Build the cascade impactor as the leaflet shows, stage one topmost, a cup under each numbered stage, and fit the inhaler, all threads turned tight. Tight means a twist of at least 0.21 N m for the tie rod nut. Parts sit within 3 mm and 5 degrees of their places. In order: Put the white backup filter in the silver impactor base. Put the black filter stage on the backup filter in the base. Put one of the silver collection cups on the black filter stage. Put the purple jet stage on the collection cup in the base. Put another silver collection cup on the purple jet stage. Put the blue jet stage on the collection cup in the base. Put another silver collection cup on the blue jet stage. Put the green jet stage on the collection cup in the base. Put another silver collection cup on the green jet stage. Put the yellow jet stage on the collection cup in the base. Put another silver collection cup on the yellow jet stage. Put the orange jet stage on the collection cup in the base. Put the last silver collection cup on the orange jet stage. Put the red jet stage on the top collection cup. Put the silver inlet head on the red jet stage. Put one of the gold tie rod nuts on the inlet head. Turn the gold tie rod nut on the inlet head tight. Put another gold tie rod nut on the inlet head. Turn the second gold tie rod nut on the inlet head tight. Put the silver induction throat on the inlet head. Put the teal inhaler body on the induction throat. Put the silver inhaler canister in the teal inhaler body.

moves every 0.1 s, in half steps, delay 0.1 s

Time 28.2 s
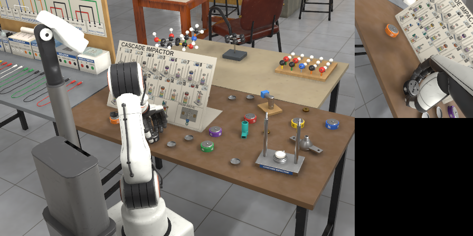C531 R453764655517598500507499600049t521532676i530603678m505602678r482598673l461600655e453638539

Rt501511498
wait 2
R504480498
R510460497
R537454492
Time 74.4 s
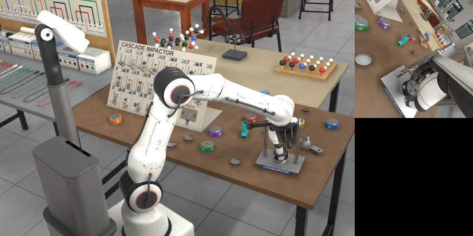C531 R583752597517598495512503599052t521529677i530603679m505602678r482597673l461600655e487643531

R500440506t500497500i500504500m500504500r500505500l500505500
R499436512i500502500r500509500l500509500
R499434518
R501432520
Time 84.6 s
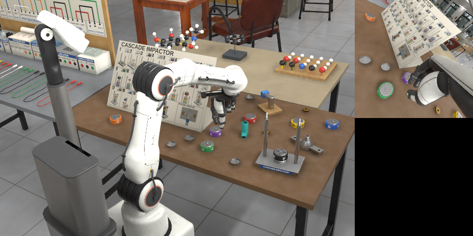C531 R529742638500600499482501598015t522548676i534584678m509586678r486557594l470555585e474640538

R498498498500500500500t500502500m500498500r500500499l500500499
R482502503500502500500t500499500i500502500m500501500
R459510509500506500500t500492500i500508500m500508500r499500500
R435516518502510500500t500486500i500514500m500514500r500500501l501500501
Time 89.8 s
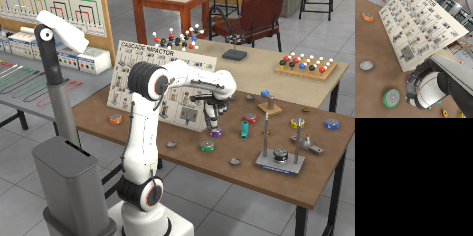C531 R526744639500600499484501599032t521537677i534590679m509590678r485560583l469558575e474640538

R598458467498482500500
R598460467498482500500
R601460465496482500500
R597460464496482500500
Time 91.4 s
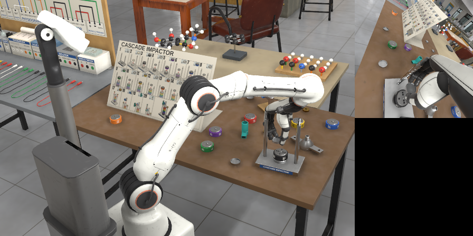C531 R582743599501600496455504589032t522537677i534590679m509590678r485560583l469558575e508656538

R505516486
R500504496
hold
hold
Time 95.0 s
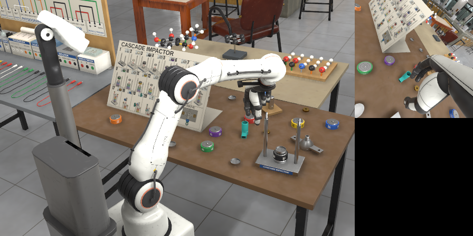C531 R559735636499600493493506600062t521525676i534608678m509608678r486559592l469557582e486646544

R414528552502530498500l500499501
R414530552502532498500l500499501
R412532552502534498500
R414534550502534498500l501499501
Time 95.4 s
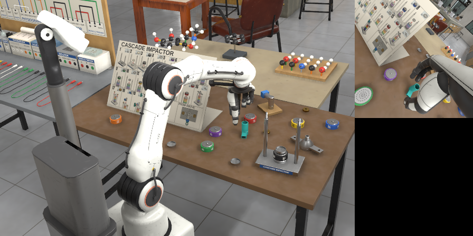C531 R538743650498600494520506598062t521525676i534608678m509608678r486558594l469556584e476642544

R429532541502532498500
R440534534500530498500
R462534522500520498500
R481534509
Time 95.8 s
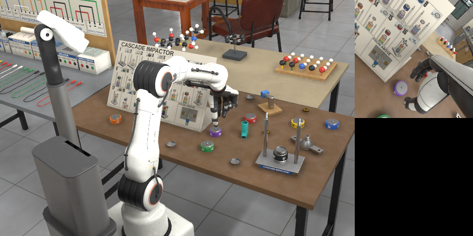C531 R526749658498600494539506592062t521525676i534608678m509608678r486557594l470555584e471642547

R494522502502502500500
hold
hold
R500498496
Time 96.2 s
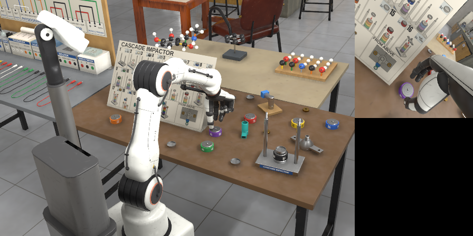C531 R524753659497600495541506591062t521525676i534608678m509608678r486557594l470555584e472643548

hold
hold
R500498496
R502498496
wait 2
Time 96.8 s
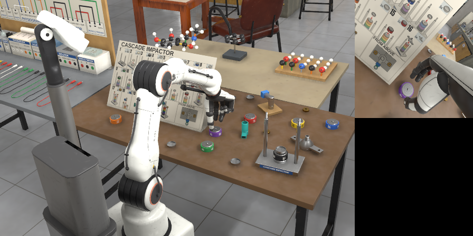C531 R525754658497600495541506591062t521525676i534608678m509608678r486557594l470555584e472643548

hold
R498526496
R498550496t500502500i500497500m500498500
R498550498t500508500i500492500m500492500
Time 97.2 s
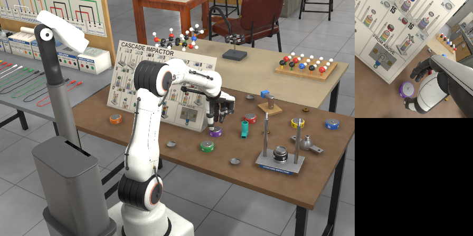C531 R525759658497600495541506591061t521525676i534608678m509608678r486557594l470555584e473644550

R500528498t500511500i500488500m500489500
R498512496t500511500i500488500m500489500
R498504496t501500500i499499500m500501500
Rt501506499i499499499m500500499r500500498l500501498
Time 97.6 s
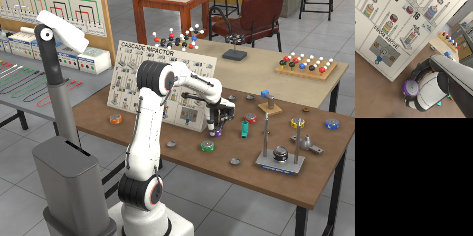C531 R525763658498600495541506591050t521529677i535600679m509600678r486557594l470555584e474644551

Rt502512497i498497498m500498498r500500496l501501496
R500500498t502514497i499494498m500495498r500500496
Rt501514498i499492499m500494499r500500496l501501496
Rr500500496l501501497
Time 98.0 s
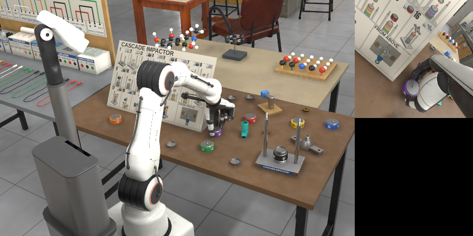C531 R525763658497600495541506591049t522531676i534602678m509601677r486557589l470556580e474644552

Rm500494499r500501496l501501497
R500496498r500501496l500501497
R502476496
R507454492500498500500r500501496l500501497
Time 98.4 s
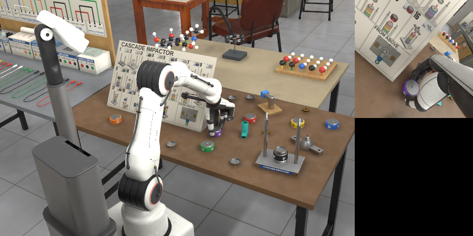C531 R525762658497600495541506591049t521531677i534601678m509601678r486558585l470558576e473644551

R525438480500488500500
R544438467500478500500r500501496l500501497
R561438456500474502500
R570438447500472502500r499502498l500501498
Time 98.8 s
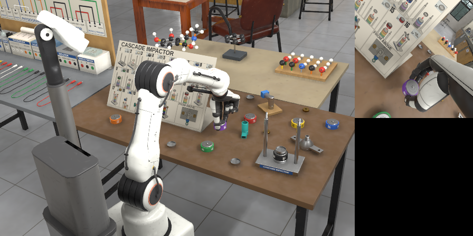C531 R533749652499600494529506596049t521531677i534601678m509601678r486559581l469559573e474642545

R574440443500474500500
R574442443498476500500
R576442441498474502500
R576444443498474502500
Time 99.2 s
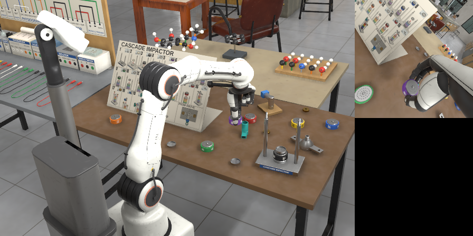C531 R549736640500600494509506599049t521531677i534601678m509601678r486560580l469560572e479642541

R576444441498476502500
R574444441498476502500
R574446439498476502500
R572446437498476500500
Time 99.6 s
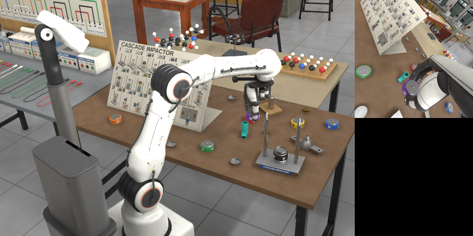C531 R566725627501600494490506599049t521531677i534601678m509601678r485560580l469560572e488646541

R569446430498474500500
R563448428498474502500
R558452420498474502500
R546456413498474502500
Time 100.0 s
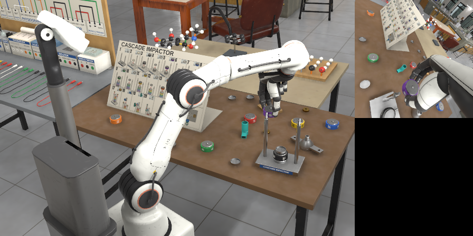C531 R581712609503600495469506595049t521531677i534601678m509601678r485560580l469560572e499651540

R530468418496474502500
R517482431496474502500
R507514458496484502500
R501542478
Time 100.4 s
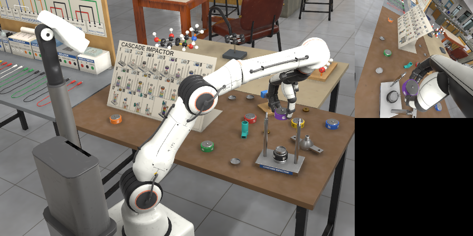C531 R584710597504600495455506589049t521531677i534601678m509601678r485560580l469560572e505654537

R499562492498498502500
R498568498
R498574498
R498570500
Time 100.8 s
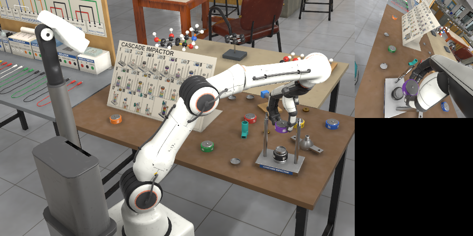C531 R584727596503600494454507589049t521531677i534601678m509601678r485560580l469560572e506654537

R498572500
R498572500t500513497r500501499
R498566498500500498500
R498554498
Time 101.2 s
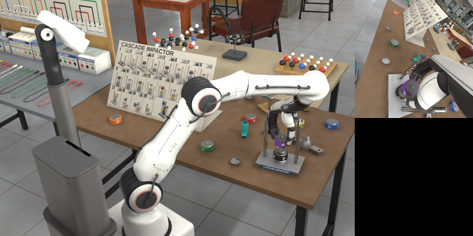C531 R584743596503600493454507589049t521531676i534601678m509601678r486561579l469560572e507656538

R498530500
hold
hold
hold
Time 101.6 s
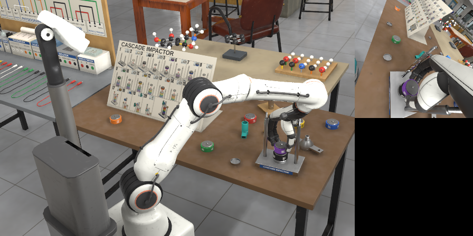C531 R584746597503600493454507589049t521531676i534601678m509601678r486561579l469560572e508656538

hold
hold
R498498500
R496498500
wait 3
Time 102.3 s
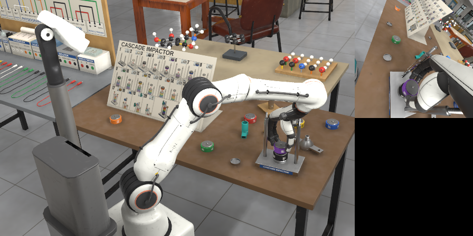C531 R584746597503600493454507589049t521531676i534601678m509601678r486561579l469560572e508656538

R498504500
R498510502
R498512500
R498510500
R498506498
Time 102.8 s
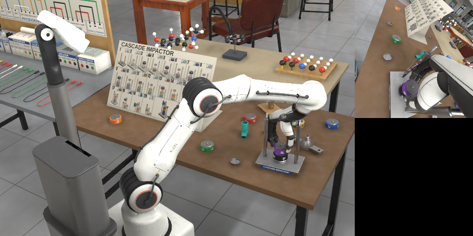C531 R584748597503600493454507589049t521531676i534601678m509601678r486561579l469560572e508656539

R498504498
hold
hold
Rt500510499i500494499m500496499
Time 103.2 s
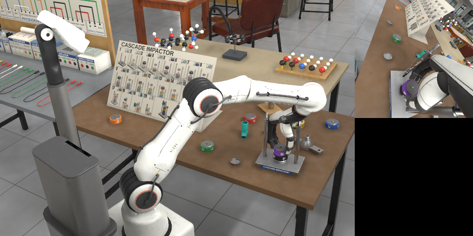C531 R584749597503600493454507589049t521531676i534601678m509601678r486561579l469560572e508656539

R498496500t500503500i500498500m500499500
Rt500499500i500501500m500501500
R498492500t500499500i500502500m500501500
R500468498t500498500i500502500m500502500
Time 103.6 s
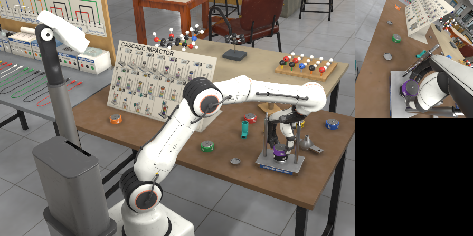C531 R584749597503600493454507589052t520529677i534603678m509602678r486561579l469560572e508656539

R498442502t500498500i500502500m500502500
R486442523i500504500m500504500r500499502l500499502
R473452548t501499500
R463454568i500502500r500497508l501497507
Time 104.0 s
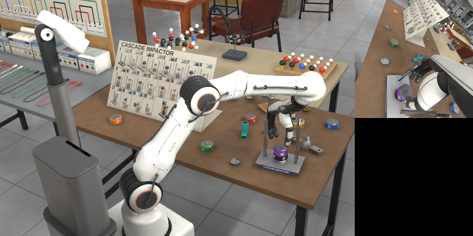C531 R580736604503600493454507589057t521527677i534607678m509606678r486560581l468559574e505654540

R459448577t501504500i500495500m500496500r500497513l502497511
R453448577502502500500t500505500i500494500m500495500
R445450572t500505500i500494500m500495500
R428458557504504502500m500499500r500500501
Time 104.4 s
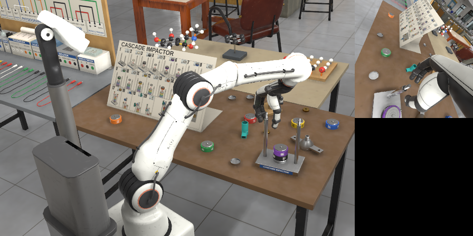C531 R571727619503600493455507589048t521532677i534601678m509601678r486557594l470556584e500652544

R411470542504508502500t500507499i499496499m500497499r500500498l500500498
R402486529504510500500t500500499i499499500m500499500r499500500l500499500
R396502521502510500500t500499500r500500501l500500501
R395512517504512502500t500497501i500501500
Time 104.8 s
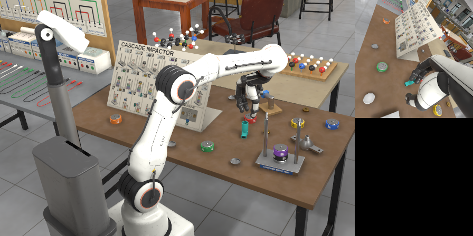C531 R551724627502600494461506592044t521534676i533599678m509600678r485557593l470555584e485644541

R397516515504514502500
R404520504504516500500
R402524493504516500500
R403526487504514502500
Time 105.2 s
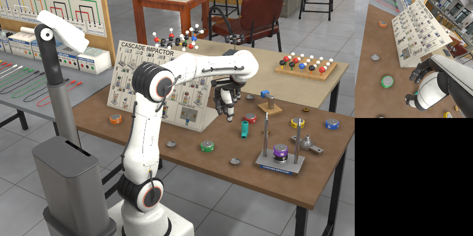C531 R529728629502600496473504596045t521533677i533599678m509600678r486557594l470556585e469638532

R400532489504514502500
R400538495504512500500
R404540504502510500500
R405540516502508502500
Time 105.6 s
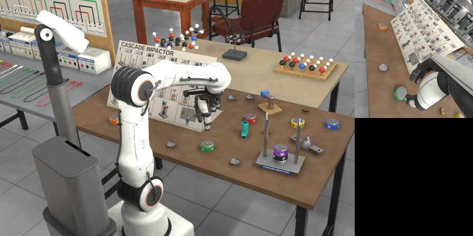C531 R507737629501600498482502598045t521533677i533599678m509600678r486557594l470556585e458636522

R406536528504506502500
R408536532504506500500
R410540530502508500500
R416544526502506502500
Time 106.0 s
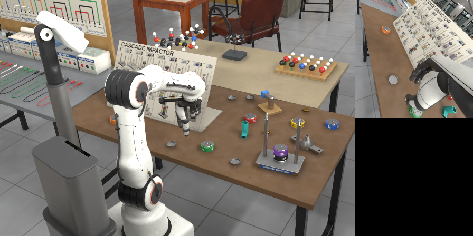C531 R486746636501600498488502599045t521533677i533599678m509600678r486557594l470556585e456636520

R428548523504504502500
R455546515
R480540507
R496522502
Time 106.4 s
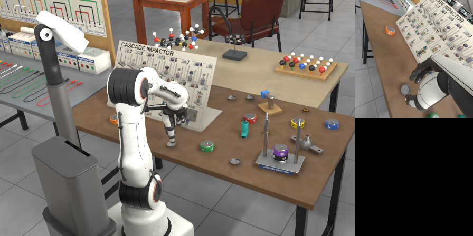C531 R475756639500600499490501600045t521533677i533599678m509600678r486557594l470556585e457636524

hold
R502498500502502500500
hold
R500498498
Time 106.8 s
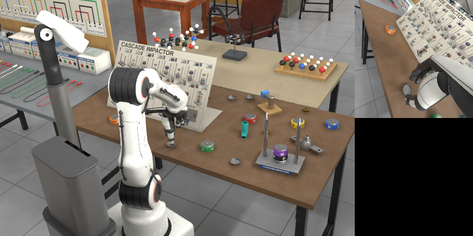C531 R475757640500600500491500600045t521533677i533599678m509600678r486557594l470556585e457636525

R500502498
R500520498
R502540498500498500500t500504500i500498500m500497500
R502538498t500509500i500492500m500491500
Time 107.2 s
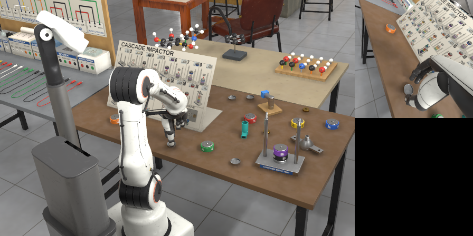C531 R475761640500600500490500600044t521534677i533599678m509600678r486557594l470556585e458636528

R500524496t500513500i500488500m500488500
R500508496t500512500i500488500m500488500
Rt500502499i500500499m500500499r500500499
Rt500505498i499500499m500499498r500500497l500500497
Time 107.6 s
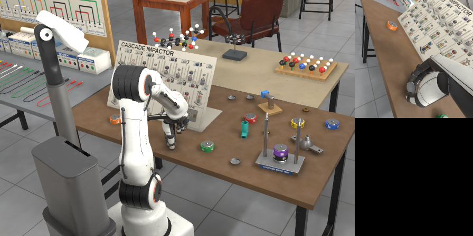C531 R475764640500600500490500600031t521539678i534592679m509592679r486557594l470556585e459637529

Rr500500496l501500496
Rt501507498i499496499m500496498r500500496
Rm500496499r500500496l501501496
Rr500500496
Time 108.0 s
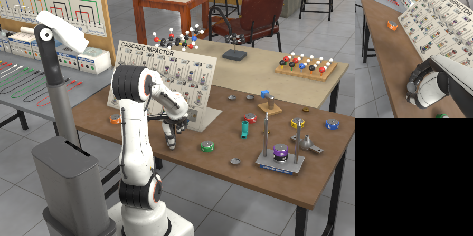C531 R476765639500600500490500599032t521540676i534593678m509593678r486557589l470556580e459637529

Rr500500496l500501497
Rr500501496l500501497
hold
R500498498
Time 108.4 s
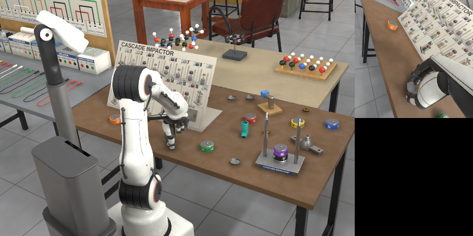C531 R476765639500600500490500599032t521540676i534593678m509593678r486558585l470558576e459637529

R502482498r499502498l500501499
R510464497
R539456493500498500500
R567460486500496502500
